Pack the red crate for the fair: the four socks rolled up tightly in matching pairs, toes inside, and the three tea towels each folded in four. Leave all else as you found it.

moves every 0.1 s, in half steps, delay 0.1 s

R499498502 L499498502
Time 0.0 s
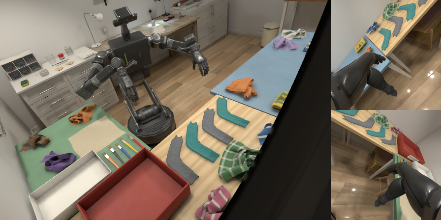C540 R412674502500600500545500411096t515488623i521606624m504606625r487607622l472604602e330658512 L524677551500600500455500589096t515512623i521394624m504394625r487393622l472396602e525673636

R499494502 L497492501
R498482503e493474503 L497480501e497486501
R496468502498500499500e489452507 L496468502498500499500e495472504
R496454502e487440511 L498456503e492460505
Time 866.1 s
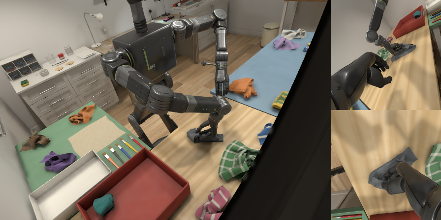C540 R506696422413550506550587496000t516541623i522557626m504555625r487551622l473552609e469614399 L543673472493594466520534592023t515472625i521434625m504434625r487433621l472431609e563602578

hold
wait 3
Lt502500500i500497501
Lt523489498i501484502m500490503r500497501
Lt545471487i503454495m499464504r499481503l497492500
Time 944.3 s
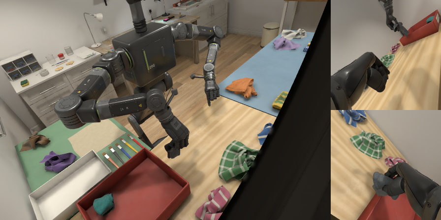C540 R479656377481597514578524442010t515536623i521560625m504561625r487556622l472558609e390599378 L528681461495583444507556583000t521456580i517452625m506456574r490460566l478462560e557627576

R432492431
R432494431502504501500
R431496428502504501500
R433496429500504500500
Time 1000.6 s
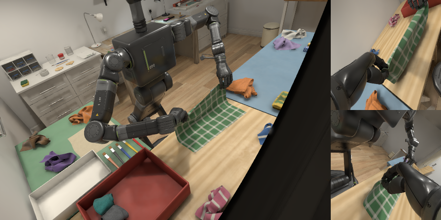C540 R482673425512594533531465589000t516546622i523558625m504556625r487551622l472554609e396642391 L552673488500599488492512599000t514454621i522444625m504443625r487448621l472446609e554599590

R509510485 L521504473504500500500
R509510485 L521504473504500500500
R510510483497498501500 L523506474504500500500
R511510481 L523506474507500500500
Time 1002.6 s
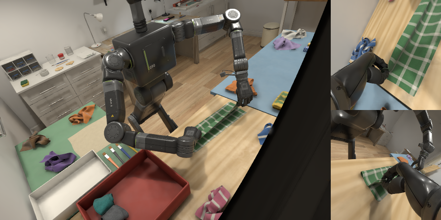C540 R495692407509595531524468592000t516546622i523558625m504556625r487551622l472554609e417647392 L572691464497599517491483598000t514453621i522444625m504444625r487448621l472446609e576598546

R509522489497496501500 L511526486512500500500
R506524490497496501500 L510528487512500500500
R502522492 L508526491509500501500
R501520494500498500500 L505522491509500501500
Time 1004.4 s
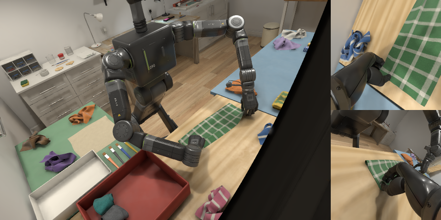C540 R498702402506596528520471594011t515536624i521561626m504561626r487561622l472562609e425647393 L577701458497596529492471595012t515467624i521439626m504439626r488440621l472437609e576603531

R497494486496500500500t500491501i500501500m500501500r500501500l500502500 L512490491489500498500t500500499i501500500m500499500r500499500l500499500
R496490484496500500500t500487500i500506500m500506500r500506500l500506500 L512484491489500498500t500505500i500495500m500494500r500494500l500494500
R496484484495500501500t500492500i500502500m500502500r500502500l500502500 L512478491487498499500t500501500i500499500m500498500r500499500l500499500
R497470486t500492500i500507500m500507500r500508500l500507500e498482485 L509466493482500499500t500507500i500493500m500493500r500493500l500493500
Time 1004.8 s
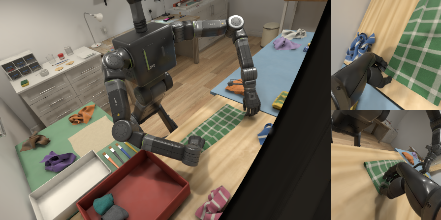C540 R497701399506597525520475595028t515523625i521566626m504566626r487566622l472569610e425646392 L580700456498598522492478597022t515472624i521435625m504435626r488434621l472432609e576603534

R496458491496500500500t500501500i500503500m500503500r500504500l500503500 L504458498482500499500t500501500i500499500m500499500r500499500l500498500
R497448493496500500500t500499500i500507500m500507500r500508500l500508500 L500446500480500498500t500506500i500494500m500494500r500494500l500493500
R498444496495500501500i500505500 L496444502482500499500t500506500i500494500m500494500r500494500l500494500e497480540
R498462499 L496464502489500498500
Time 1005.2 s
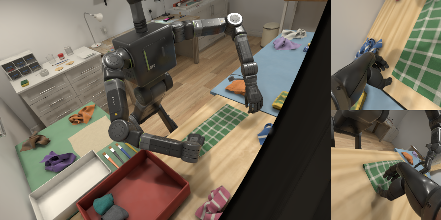C540 R497693396505598521521478595038t515519624i521572626m504572626r487573622l472575610e423642389 L581692455499600509492491599031t515476624i521430625m504430626r488429621l472427609e576601541

Rr500501500 L497486501t500504500
hold
hold
hold
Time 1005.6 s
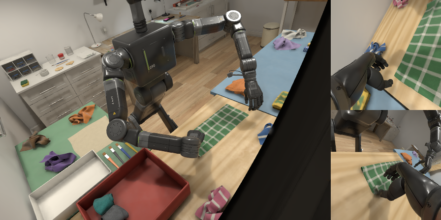C540 R497688396504598520521480596043t515517624i521576626m504576626r487577622l472579610e422641388 L581687455500600504492496600043t515482624i521424625m504424626r488424621l472422609e576599544

hold
R496496502
R496496502
R496498502
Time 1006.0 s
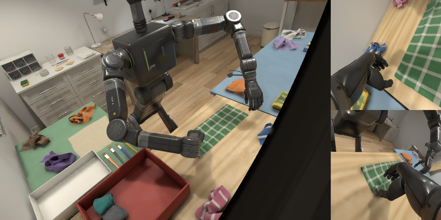C540 R497688396504598520521480596044t515517624i521576626m504576626r487577622l472579610e422641388 L581687455500600504492496600043t515482624i521424625m504424626r488424621l472422609e576599544

hold
hold
hold
R500498500500502500500t500503500i500498500m500499500r500498500l501498500 L496498500500506500500t500498500i500502500m500502500r500502500l500501500
R505498499499508502500t501508499i500496499m501497499 L494498499499514502500
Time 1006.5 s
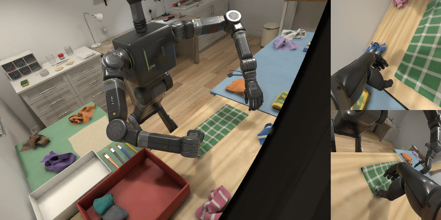C540 R497688396504598520521480596044t515517624i521576626m504576626r487577622l472579610e422641388 L581687455500600504492496600043t515482624i521424625m504424626r488424621l472422609e576599544

R508498498497514501500t500503500i500498500m500499500 L490498497497522501500
R511500497495516501500t500499500m500499500 L490500497498528499500l500501500
R511502497495518501500 L490504497500532500500
R511504497495520501500 L489504496499534502500
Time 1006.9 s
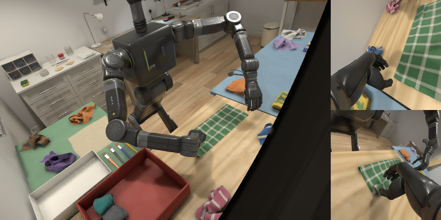C540 R499688396505598517529482594038t515522624i521574625m504575625r487575622l473577610e421641388 L580687454500600503506497600040t515481624i521426625m504426626r488425621l472423609e576601544

R511506497495522501500 L489506496499534502500
R510506499493522503500 L490508497498536499500
R510506499493520503500 L490508497497536501500
R512508500496520502500 L490510497497536501500
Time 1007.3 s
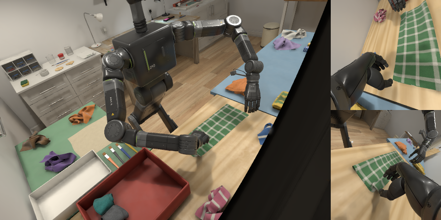C540 R501690395505599512543487589040t515519624i521574626m504574625r487575622l473577610e419642388 L578689453500600503531497595040t515481624i521426625m504426626r488425621l472423609e576606542

R512512500496522502500 L490512497498536499500e500516472
R509512501495522501500 L492514498498534499500
R506514501495520501500 L492514498499534502500
R506514501495520501500 L494518499499534502500
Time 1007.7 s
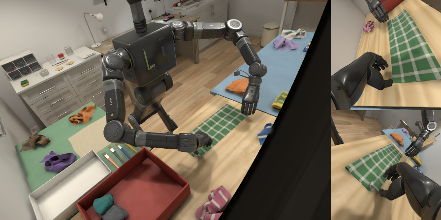C540 R504693395504600508557491582040t515519624i521574626m504574625r487575622l473577610e417643389 L577692452500600501555499584040t515481624i521426625m504426626r488425621l472423609e576610537

R506518501493520503500 L494520499498532499500
R505520503493518503500 L494522499498528499500
R505528503493514503500 L496528500500520500500
R505534503495510504500e505504503 L497532498500514500500
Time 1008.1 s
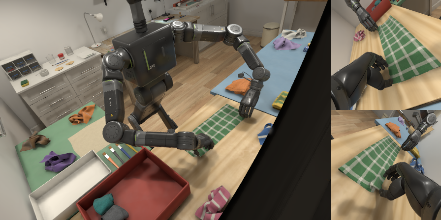C540 R506697395503600503568496573040t515519624i521574626m504574625r487575622l473577610e416645390 L575697452500600500573500569040t515481624i521426625m504426626r488425621l472423609e575615531

R502532504495508504500 L496532500501508498500
R502520504496506502500t500502500i500498500m500498500r500497500l500499500 L497524501500506500500t500498500i500502500m500502500r500502500l500503500
R501510503t500505500i500497500r500493500l500494500 L497510501t500495499i500503499m500502499r500505500l500506500
R499508502501500498500t501514498i500493499m500497499l500493500 L497508501499500502500t501486497i500507499m500504499r500507500l500507500
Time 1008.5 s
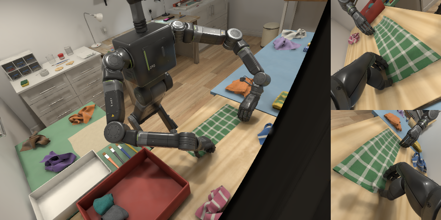C540 R507702395500600500573500568038t515519624i521573625m504573625r487575622l473577610e416646391 L575703451499600500578500563039t515481624i521427625m504427625r488426621l472424609e573619527

R499508502504500498500t502522495i499489498m500494499r500495500l500493500 L497508498498500503500t502478495i499511498m500506499
R500508500504500498500t502521494i499488497m500493498r500496500l500495500 L496508500498500503500t502479495i499511498m500506499
R498508499i500489498m500494499r500496500l500496500 L497506501498500503500t501485496i499510498m500506499r500503500l501503500
R496506500501500498500t500508498i500491498m500495499r500495500l500495500 L499506502t500492498i500509498m500505499r500504500l501505500
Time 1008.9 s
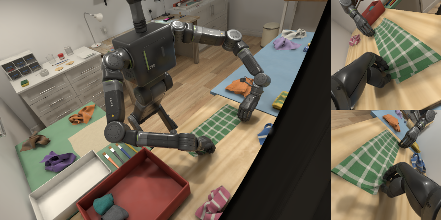C540 R508703396503600502573496568012t517539620i521565624m504567624r487567622l473569610e416646392 L574703450497600498578503562013t516462620i521435624m504433624r488432621l472430609e573620527

R496506500502500497500i500491498m500496500r500496500 L499504502499500502500t500495499i500509498m500505499r500505500l500505500
R496506500504500498500t500504499i500491498m500496500r500496500l500496500 L501504503496498502500m500504500r500505500l500504500
R496506500503500499500t500504499i500491498m500496500r500496500l500497500 L499504502496498502500t500497500i500508499m500504500r500504500l500504500
R497506501501500498500t500505499i500491498l500497500 L499504502498500503500t500496499r500503500
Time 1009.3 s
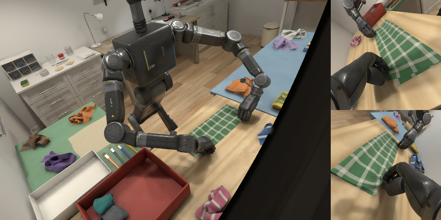C540 R508703396506600505573493568002t517545619i521561624m504563624r487562622l473564610e416647392 L573703450494600496578507562000t517454619i521439623m504439623r488438622l472436609e573622527

R497506501502500497500m501496499r500497500l500497500 L499504502499500502500t500495498i500508498m500503499r500503500l500503500
R496506500504500498500t500506498i499490497m501496499r500497500l500497500 L497504501499500502500t501493498i500509498m500504500r500503500l500503500
Rt500507497i499490497m500495499 Lr500503500
Rl500498500 Ll500502500
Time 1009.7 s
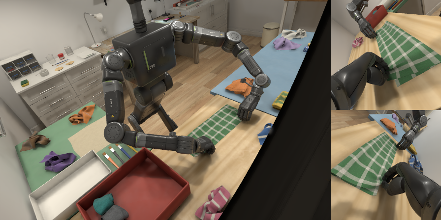C540 R508703396508599507573490567000t517545620i521560624m504561624r487558622l472560610e415648392 L573703449492599494578510562000t517455619i521441624m504441623r488441622l472439609e572623527

Rr500499500 Lt500491497i499510497m501504499r500503500l500503500
R497506501t500508497i500489497m500496499r500499500l500498500
R497502501m501495499r500498500 L499502502t500490496i499511496r500502500
R497498501 L499498502m500504498r500502500l500502500
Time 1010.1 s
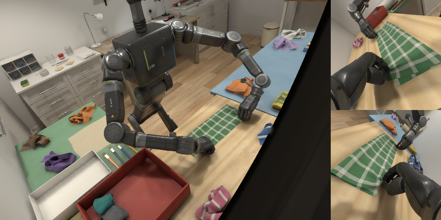C540 R508703396508599507573489567000t517545620i521559625m504559624r487556622l472558610e415648393 L573703449492599494578511562000t517455620i521441625m504443624r488445622l472443609e572623527

R495494501t501509496i499489496r500498500l500499500 L498492503e504488505
R493488503t501509497m500496499l500498500 L497486505i500512496
R491480507t501509497i499489496 L493478508t501490496
R489474510r500499500 L489474510m500504499
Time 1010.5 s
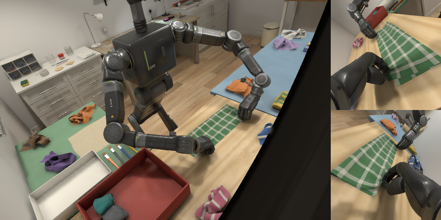C540 R508702396507599507573490567000t516546620i521557625m505555623r487554622l472557610e414647392 L573702450492599494578510562000t517455620i521441625m504444624r488446622l472445609e573621528

R491480507t501509496i500488496m500498499r500498500l500499500 L491480507t501489496
Rt501510496l500499500 Li498512496m500504499
Rm500498499 Lt501489495r500501500l500501500
Rr500499500l500499500 Lt501488495i498513495m500505498
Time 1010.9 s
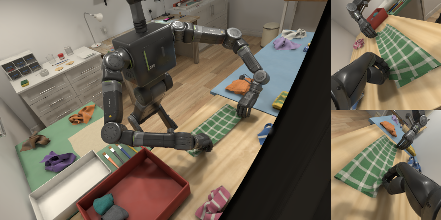C540 R507698397507599507573490567000t516548620i521556625m504554623r487553622l472555610e413646391 L572699451492600494578510562000t517454621i522441625m504444624r488447622l472445609e574619531

Ri499488496m500497500 Li499514495r500502500
Rr500499500l500499500 Lr500501500l500501500
Rt502510496
Rt502511495i498488495m500497499r500498500l500498500
Rt502512495
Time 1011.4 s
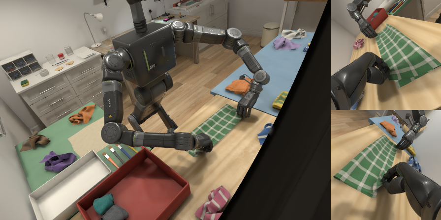C540 R507698397507599507573490568000t515547621i522555625m504552624r487551622l472554610e413646391 L572699451492600494578510562000t516454621i521441626m504445624r488448622l472446609e574619531

hold
hold
Ri499490496
Rt501492504i500499501m500498501r500497500l500497500
Rt501494504i500497500r500501500l500501500 L499496502
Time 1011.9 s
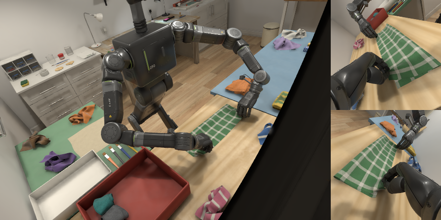C540 R507698397507599507573490568000t514549620i521554625m504553624r487550622l472552610e413646391 L572699451492600494578510562000t516454621i521441626m504445624r488448622l472446609e574619531

R496494502i500496500m500498501 L498492503
R493488503t502502499i500494498m500499499 L497488505
Rt502507497i499492497m500497498 L497490505
Rt501500500i499495498m500499499
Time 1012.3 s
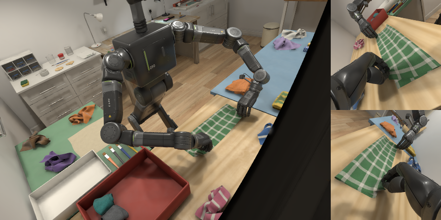C540 R506697398507599507573490568000t514546623i522553626m504551625r487551622l472553610e412646391 L571697451492600494578510562000t516454621i521441626m504445624r488448622l472446609e574619532

Ri499496499
hold
R502498501t501497500i500499499m500501500r500502500l500502500
R504498500499500502500t501495501i500500499m500502500r500503500l500503500
R506500501t500488501i500508500m500508500r500508500l500507500
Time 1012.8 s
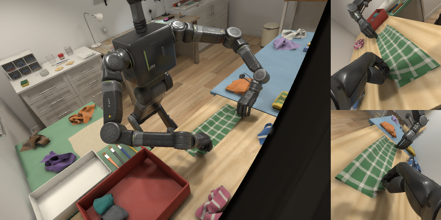C540 R506697398507599507573490568000t514545623i521554626m504551625r487551622l472553610e412646391 L571697452492600494578510562000t516454621i521441626m504445624r488448622l472446609e574618532

R508500502496500502500t500493501i500503500m500504500r500504500l500504500
R509500505t500491500i500507500m500508500r500508500l500507500
R509498505496498502500t500497501i500502500m500503501r500503500l500504500
R508498502496500502500t501492501i500507500m501508501r500508500l500507500
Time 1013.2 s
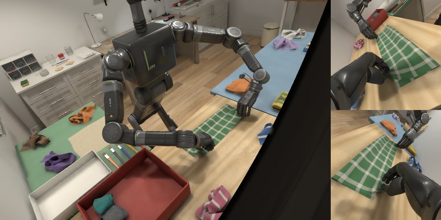C540 R508698398506600505573492568007t514536624i521558626m504557625r487557622l472559610e414646391 L571697452492600494578510562000t516454621i521441626m504445624r488448622l472446609e574618532

R508498502496500502500t501498501i500502500m500503500r500503500l500503500
R507500504498500503500t501493500i500507500m500507500r500508500l500507500
R507500504498500503500t500499500i500501500m500501500r500501500l501501500
R505500503496500502500t500494500i500506500m500506500r500506500l501506500
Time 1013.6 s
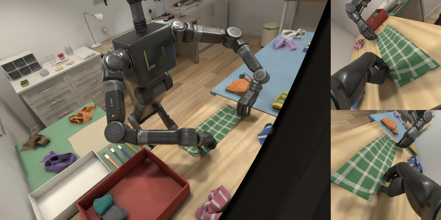C540 R510698398503600503573496568019t515530625i521564626m504564625r487564622l472566610e417646391 L571697452492600494578510562000t516454621i521441626m504445624r488448622l472446609e574618532

R505498503496500502500t500499500i500501500m500501500r500501500l500501500
R508498502498500503500t500494500i500506500m500506500r500506500l500507500
R508500502498500503500t500490500i500510500m500510500r500510500l500510500
R503510502
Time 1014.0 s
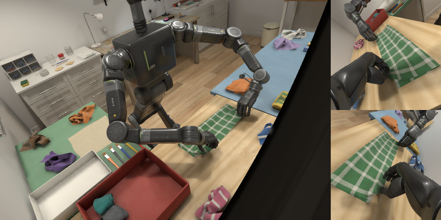C540 R512698399501600501573499568027t515526625i521568626m504568626r487569622l472570610e420645391 L571697452492600494578510562000t516454621i521441626m504445624r488448622l472446609e574618532

R499520502
R496524502
R497520501
R499514502
